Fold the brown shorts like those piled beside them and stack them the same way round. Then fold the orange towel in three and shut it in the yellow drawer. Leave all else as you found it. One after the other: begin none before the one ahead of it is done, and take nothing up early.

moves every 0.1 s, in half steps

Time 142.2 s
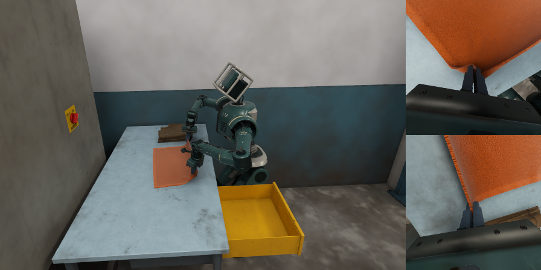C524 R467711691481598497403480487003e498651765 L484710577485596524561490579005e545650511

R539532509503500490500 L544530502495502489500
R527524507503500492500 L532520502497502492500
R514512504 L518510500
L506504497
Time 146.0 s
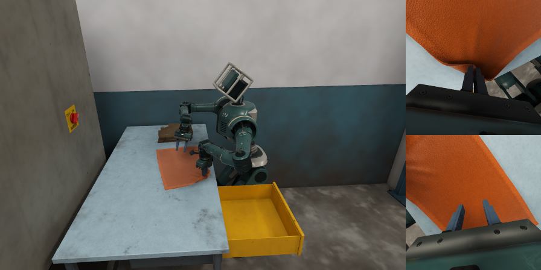C524 R458697623480595474404486522042e465651712 L500715578498599513561491578005e544652511

R465498407487514504500e495502429
R467500411487512504500e499506431
R469502413485512504500e502510436
R469504413486512502500e505508432
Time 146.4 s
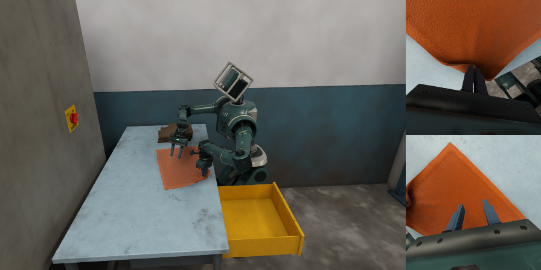C524 R451697603475591468407486533042e465652696 L500715579498599513561491578005e544651511

R472510418486512500500
R472518418484512498500
R472526420484512498500
R472536422484512500500
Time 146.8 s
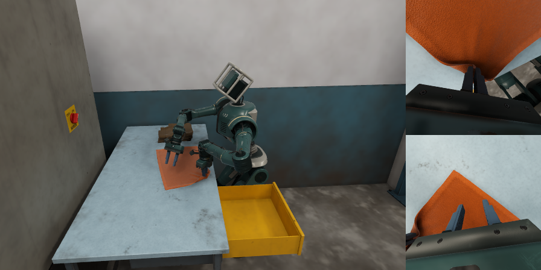C524 R445700585473588460410492543042e468656681 L500715578498599513561491578005e544652511

R474542422484512500500
R474544422486512500500
R474546422486512500500
R478540437488510500500
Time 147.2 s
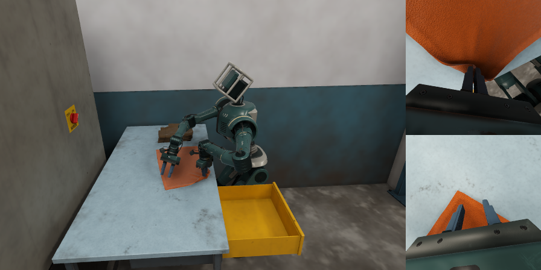C524 R440710567470583454414497551042e475662665 L500715578498599513561491578005e544652511

R483528458490508501500
R489516478
hold
R498500498
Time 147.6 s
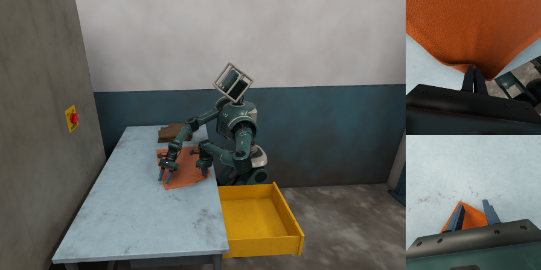C524 R437714561468581451416500554042e479664659 L500715579498599513562491578005e544652511

hold
R500500500
hold
R506502499500498500500
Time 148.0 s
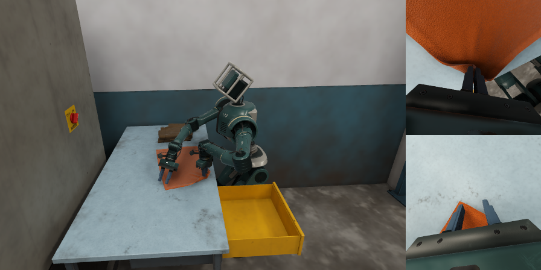C524 R437714561468581451416500554042e479664659 L500715579498599513561491578005e544652511

R515506494498496500500
R524510489498492500500
R530512486500490500500
R530510486500492500500
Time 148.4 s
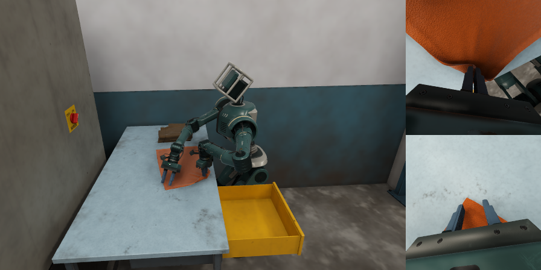C524 R442716559471581449413500550042e480665659 L500715579498599513561491578005e544652511

R521506491500494500500
R510504497
R504502499
hold
hold
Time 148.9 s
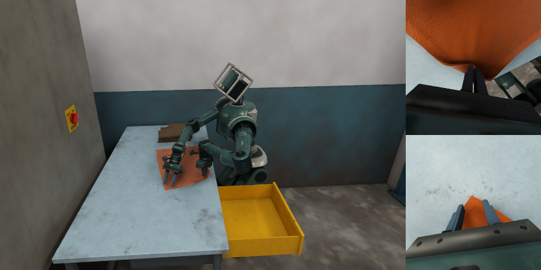C524 R445717558472581448412500547042e480666658 L500715578498599513561491578005e544652511

hold
R500506500
R500512500
R500512500
R500510500
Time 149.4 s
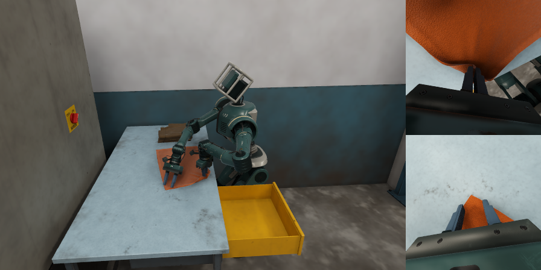C524 R445718558472581448412500547042e481667658 L500715578498599513561491578005e544652511

R500508500
R500508500500500498500
hold
hold
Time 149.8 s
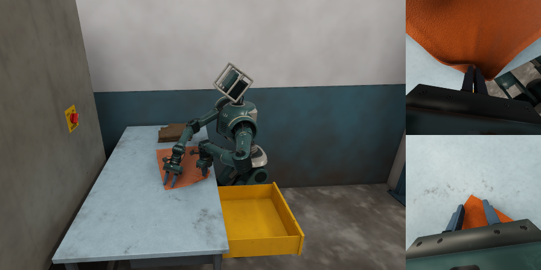C524 R445719558472581448412500547042e481667658 L500715579498599513561491578005e544652511

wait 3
R500508502500500500490
R501506506500500500490
R505508511502500498490
R506508513502500498490
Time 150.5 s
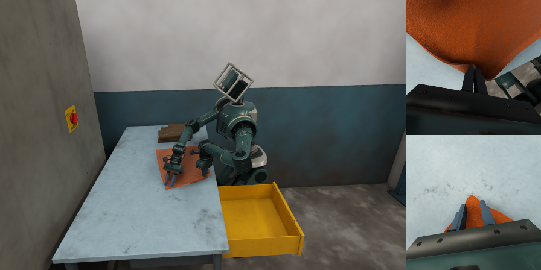C524 R446719558472580448412500547030e480667660 L500715579498599513561491578005e544652511

R506508513502500498490
R504508513500500498490
R503508510500500498490
R503508506502500498493
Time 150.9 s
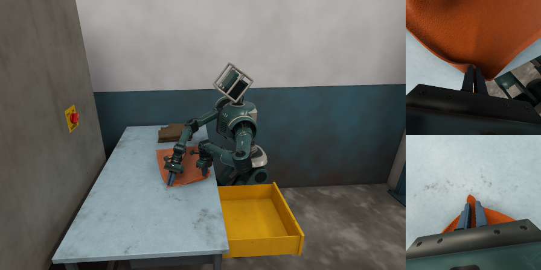C524 R447719561472580447412501547010e478668663 L500715579498599513561491578005e544652511

R501508504502500498495
hold
L500500500
hold
R500508502502502500490
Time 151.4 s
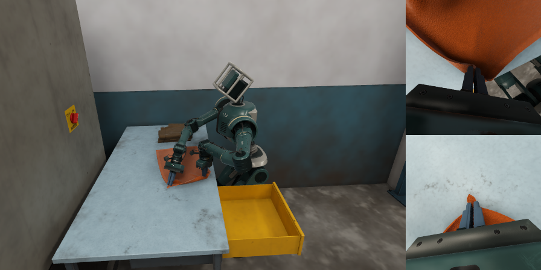C524 R447719561473580447412501547005e478668663 L500715579498599513561491578005e544652511

hold
hold
hold
R501492504502496498500 L502490500499506496500
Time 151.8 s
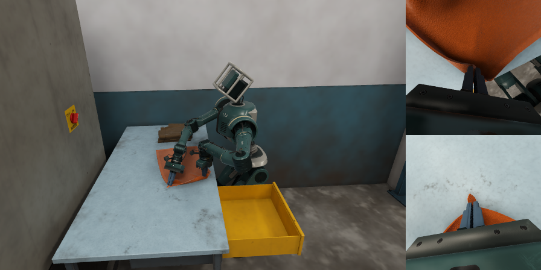C524 R447719561472580447412500547003e478668663 L500715579498599513562491578005e544652511

R499474506502490498500 L504480500497512494500
R497454510500486500500 L504470502495518491500
R498444514498482502500 L503462506495524489500
R495444522496480501500 L502460512493528491500
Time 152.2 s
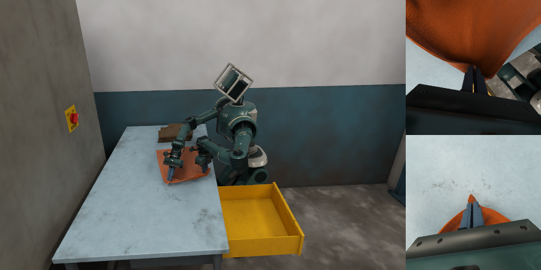C524 R447710563477580445408500538003e475664667 L501708579506599510570489570005e539651512

R492450529494478501500 L499460520493528495500
R492456535492478501500 L497460528492528497500e437482520
R491460539492478501500 L494464533492530499500e430482527
R489466541492480501500 L493470537492530499500
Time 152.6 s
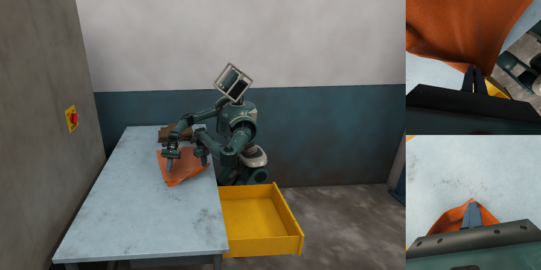C524 R445700570486577438403500523000e470662678 L500700585510599502584491554005e526648516

R490478533494486501500 L496480530494522499500
R496494516498494500500 L498492514498510500500
hold
hold
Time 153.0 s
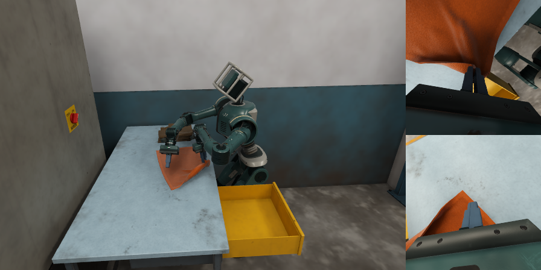C524 R444697575490575435401501516000e468662683 L500697589510599499589491545005e519647519

hold
R500500500
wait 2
R506500487502496500540
R514502471502490500540
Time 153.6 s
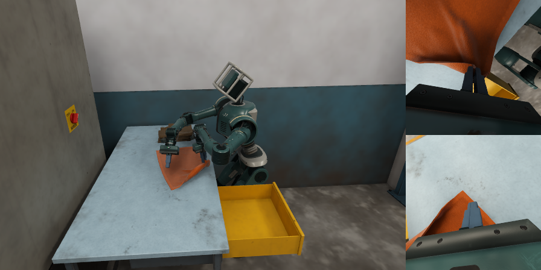C524 R444697574490576435401501515000e469662681 L499697589510599499589491545005e519647519

R519508458504486499540
R522512454506484499540
R522516452506482499540
R521520458506482501535
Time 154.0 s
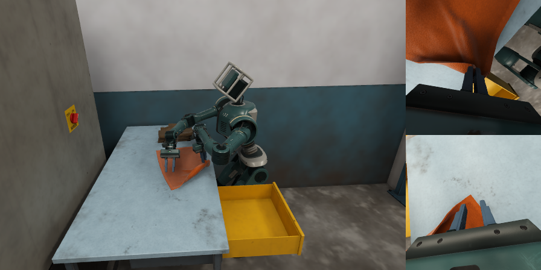C524 R449699564499578438400501503035e473661669 L500697589510599499589491545005e519647519

R520524466506482501500
R518524472506484499500
R517526476504490499500
R514524484502494498500e511476477
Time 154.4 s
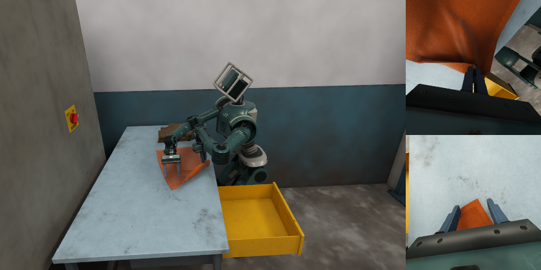C524 R453705557507581442400502492061e479661659 L500697589510599499589491545005e519647519

R505516493502498500500e501464490
hold
R500500500
hold
